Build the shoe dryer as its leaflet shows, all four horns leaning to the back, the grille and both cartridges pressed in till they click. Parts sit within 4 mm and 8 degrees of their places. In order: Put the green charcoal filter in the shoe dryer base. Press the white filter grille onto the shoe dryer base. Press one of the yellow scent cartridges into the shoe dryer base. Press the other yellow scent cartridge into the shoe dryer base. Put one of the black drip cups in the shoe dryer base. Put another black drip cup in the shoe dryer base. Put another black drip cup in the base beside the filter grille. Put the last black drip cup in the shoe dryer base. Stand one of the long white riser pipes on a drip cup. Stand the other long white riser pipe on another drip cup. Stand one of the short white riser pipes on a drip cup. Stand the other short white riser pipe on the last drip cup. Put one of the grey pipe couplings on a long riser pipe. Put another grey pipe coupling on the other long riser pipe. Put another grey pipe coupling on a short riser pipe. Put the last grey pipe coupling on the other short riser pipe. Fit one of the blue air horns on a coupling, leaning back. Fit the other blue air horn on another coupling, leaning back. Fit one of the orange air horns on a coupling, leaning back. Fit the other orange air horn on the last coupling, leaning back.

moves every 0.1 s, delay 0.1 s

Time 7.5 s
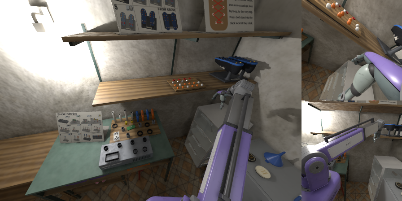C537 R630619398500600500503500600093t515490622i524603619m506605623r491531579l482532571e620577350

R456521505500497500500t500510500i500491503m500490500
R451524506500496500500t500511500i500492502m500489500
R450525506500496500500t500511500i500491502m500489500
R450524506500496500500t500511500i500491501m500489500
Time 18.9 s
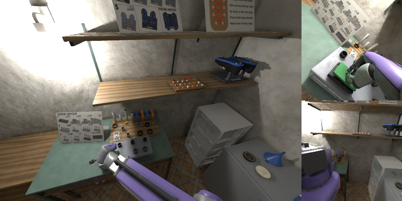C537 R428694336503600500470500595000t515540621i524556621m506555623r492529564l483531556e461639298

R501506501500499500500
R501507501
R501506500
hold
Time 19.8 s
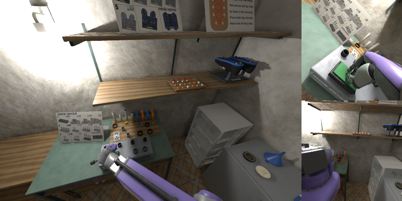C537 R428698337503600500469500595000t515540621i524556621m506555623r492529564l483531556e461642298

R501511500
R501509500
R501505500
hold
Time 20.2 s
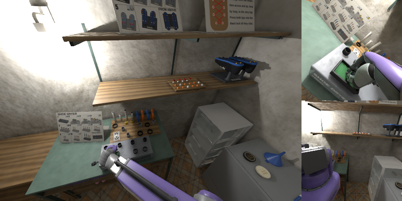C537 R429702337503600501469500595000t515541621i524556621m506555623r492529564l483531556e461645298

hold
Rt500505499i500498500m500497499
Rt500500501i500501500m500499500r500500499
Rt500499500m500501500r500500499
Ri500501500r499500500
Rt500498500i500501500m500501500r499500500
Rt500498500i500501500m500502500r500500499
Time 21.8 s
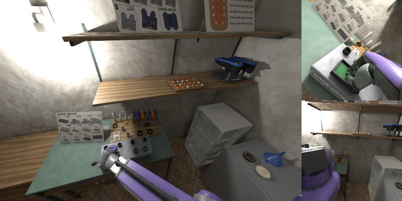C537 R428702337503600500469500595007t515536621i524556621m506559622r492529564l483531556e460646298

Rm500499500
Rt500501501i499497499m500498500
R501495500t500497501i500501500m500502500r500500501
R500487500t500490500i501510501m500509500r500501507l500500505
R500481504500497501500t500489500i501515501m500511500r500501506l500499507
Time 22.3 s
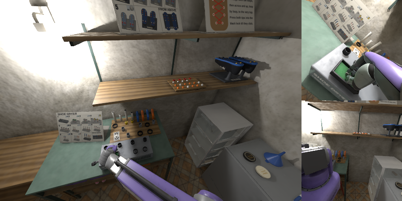C537 R425701342503600500469501595006t515535622i523555621m506559623r492529564l483531556e457645304

R499478510500492501500t500493500i500512501l499501507
R498483517500487500500i500505501m500503500r499501507l500501506
R496491522500483500500r499501507
R495498526500482501500r499500505
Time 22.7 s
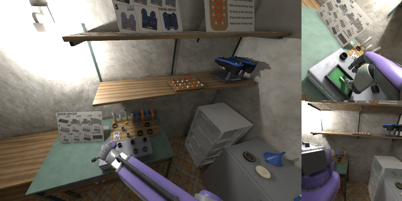C537 R428694339502600500462500592028t515526622i524569622m506569623r492530571l482531563e462639303

R495501527500481501500r500501503l500501505
R495504527500481501500
R495505527500481501500l500501502
R495507528500481501500l500501502
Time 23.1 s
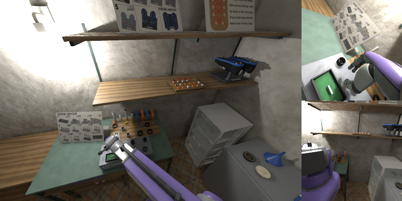C537 R425694351502600501436501577028t515526622i524569623m506569623r491531578l482532569e464640316

R495507528500480501500
R495508528500480501500
R495508528500480501500
R496509526500481501500
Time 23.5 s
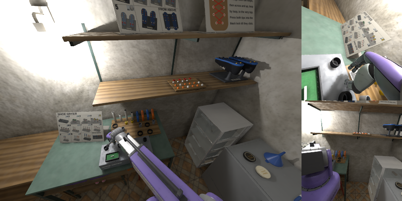C537 R422697363501600501417500556028t515526622i524569623m506569623r491531579l482532570e464643332

R496509526500481501500
R496510525500481500500
R496511524500481500500
R497512523500481501500
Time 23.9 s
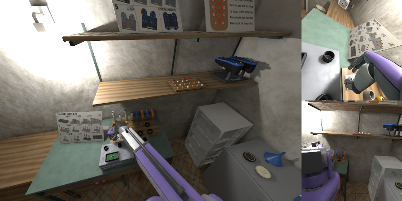C537 R420702374500600501405500531028t515526622i524569623m506569623r491531579l482532570e463647349

R497513523500481501500
R497513522500481500500
R497514522499480500500
R497513522499480500500
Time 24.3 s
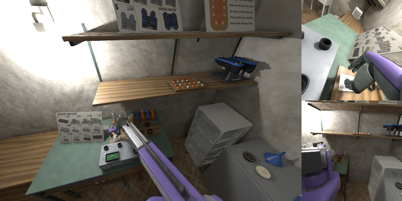C537 R418707384500600500400500504028t515526622i524569623m506569623r491531579l482532570e461652366

R498513521500481500500
R498511518500484500500
R498509514500487500500
R499504508500492500500
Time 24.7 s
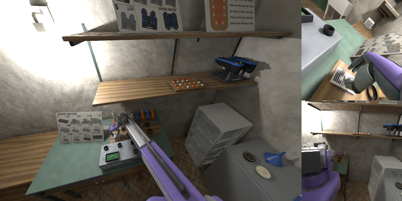C537 R417713391500600500402500479028t515526622i524569623m506569623r491531579l482532570e457658382

R501501503
hold
hold
hold
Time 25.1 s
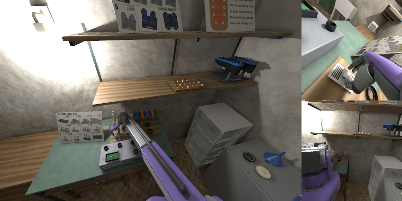C537 R417715395500600500405500470028t515526622i524569623m506569623r491531579l482532570e456659386

hold
hold
R500498498
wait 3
R501503499t500502500i500498500
R502507499i500499500m500499500
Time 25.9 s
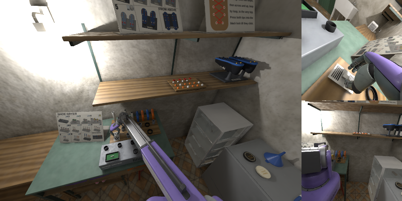C537 R416715394500600500405500470028t515526622i524569623m506569623r491531579l482532570e455659386

R502509499
R501509500
R501507500
R501506499
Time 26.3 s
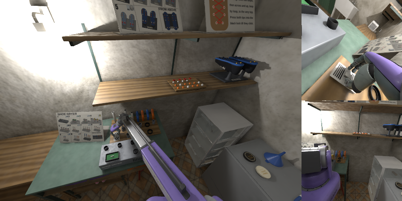C537 R417719394500600500405500470025t515527622i524567623m506568623r491531579l482532570e456662386

hold
hold
hold
R501499500501500501500t500504500i500495500m500497500
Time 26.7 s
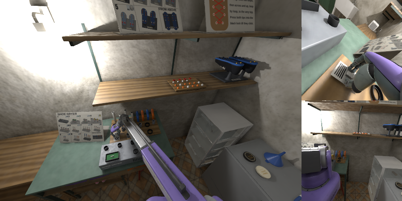C537 R417721394500600500405500470025t515528622i524568623m506568623r491531579l482532570e456664386

R500500500t500505500i500494500m500495500
Rt500505500i500494499
Rt500505500i500495499m500495500
Rt500505500i500496499m500495500
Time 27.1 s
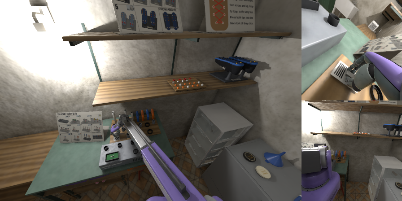C537 R416721394499600500405499470015t515532622i524562623m506564623r491531579l482532570e456664386

Rt500505500i500503501m500495500
R501498500t500503500m500497500
R501494500t501508497i499498500m500496498r500500498l500500499
R501489499t501516493i498492498m500492496r500499496l501499497
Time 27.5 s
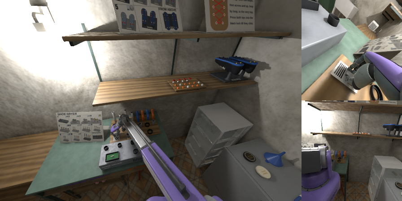C537 R416720395499600500405500470012t515535623i524564623m506561624r491531579l482532570e456664386

R501484499t502522489i498489497m500489494l501499496
R501483499t502520490r500499496l502499496
R501488499t502521490i499489497m499488494r500499496l502499496
Rt501520491r500499496l501499496
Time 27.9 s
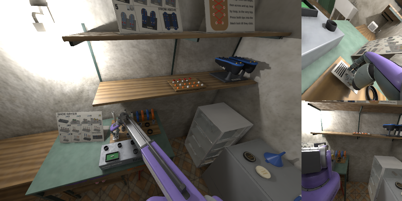C537 R417715394499600501405500470009t516537621i523562623m507560622r492530575l483531566e456660385

Rr500499496l501499496
Rm499488495r500499496l501499496
R501497499500501500500r500499496
R502492496500506500500r500499496l500500498
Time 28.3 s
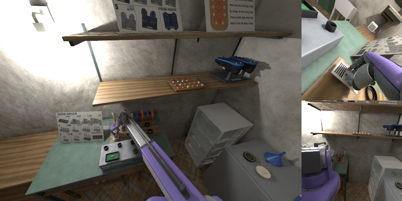C537 R417715394499600500405500470009t516537621i524561623m506560623r492529570l484530560e456659385

R502485491500511500500
R503479487500515501500r500500496l500501499
R504476485500518501500
R504476484500519501500
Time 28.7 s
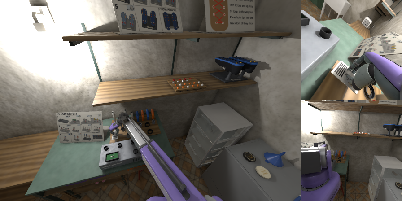C537 R417708391499600500401499487009t516537621i524561623m506560623r492528567l484530558e458654379

R504478483499519500500r500500497l500501499
R504479481499519501500
R505480480500519501500
R506483477500519501500
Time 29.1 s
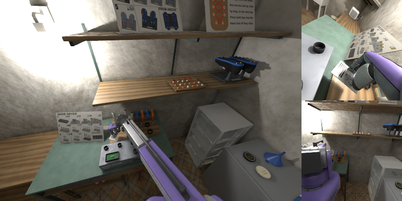C537 R418701385498600499401498511009t516537621i524561623m506560623r492529565l483531556e462647365

R506486475500519501500
R507488474500519500500
R507489473500519500500
R507490471500518501500
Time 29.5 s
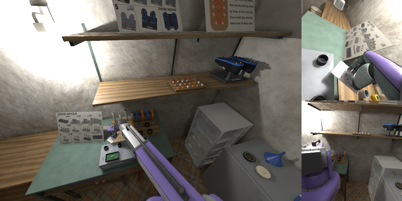C537 R421694374497600500409498541009t516537621i524561623m506560623r492529565l483531556e465642348

R507491470500518501500
R508493469500519501500
R507495469500519500500
R507497468500519500500
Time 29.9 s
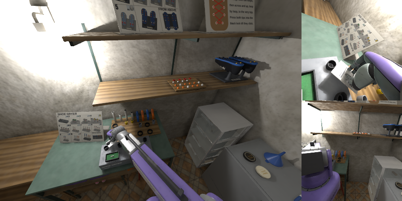C537 R424691362496600501423496564009t516537621i524561623m506560623r492529565l483531556e467639330

R507498468500519501500
R507500468500519501500
R506501469500518501500
R506504469500518500500
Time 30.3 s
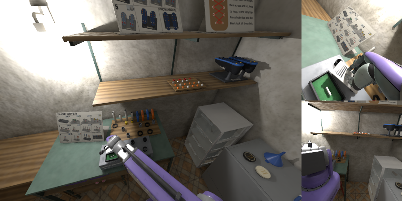C537 R426691349495600502444495583009t516537621i524561623m506560623r492529565l483531556e467638313

R506506470500518500500
R505507475500515500500
R504505483500511500500
R502503492
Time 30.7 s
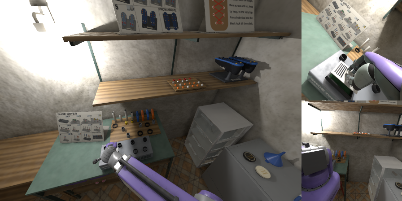C537 R424694343495600504464494593009t516537621i524561623m506560623r492529565l483531556e462640304

R501501497
Rt501520492m499487494r500500498
hold
hold
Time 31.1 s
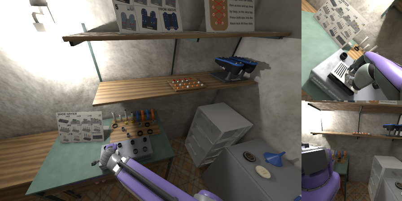C537 R428694336496600504467495594009t516536622i524561622m506559623r492529564l483531556e465641296

hold
hold
R501500501
hold
hold
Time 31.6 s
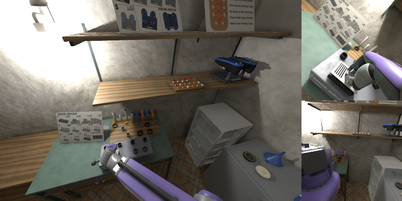C537 R428695336496600504467495594009t516536622i524561622m506559623r492528564l483531556e465641296

hold
R501502500499501501500
R501505501
R501505501499501501500
R501502500
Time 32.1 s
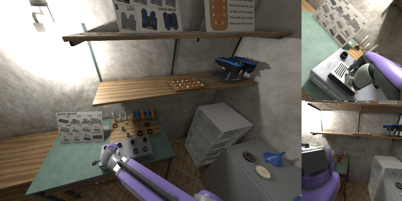C537 R428696337495600503468495594009t516536622i524561622m506559623r492528564l483531556e465642297

R501502500
R501503500
R501504500501500500500
R501505500501500499500t501522491i499492498m500489495
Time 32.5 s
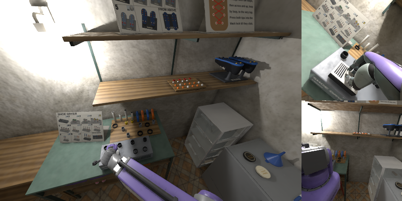C537 R425697342494600503468495595009t515536622i524560622m506558622r492528564l483531556e461643303

R501505500501500499500
R501505500
hold
hold
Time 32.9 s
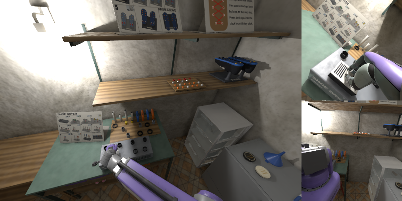C537 R424697342495600505468494595008t516535622i524560622m507558622r492528564l483531556e460644302

R500502500
R500500499
R501500499
R502501499
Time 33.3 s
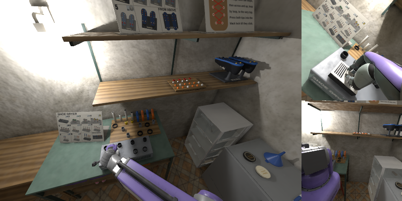C537 R424697342495600505468494595009t516536622i524560622m507559622r492528564l483531556e460643302

R502501500
R502501501
R502501502
R501501502
R500501501
R499502500
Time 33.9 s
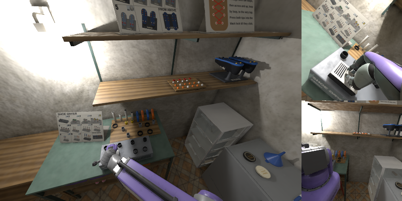C537 R425697342495600504468494595009t516536622i524560622m507559622r492528564l483531556e461643302

R499502499
R500502499
R501504499
R501505500
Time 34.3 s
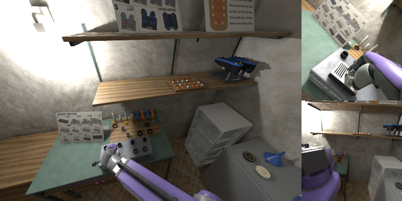C537 R424697342495600505468494595008t515536622i524560622m507559622r492528564l483531556e460643302

R501506500
hold
R501505500
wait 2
R502502500
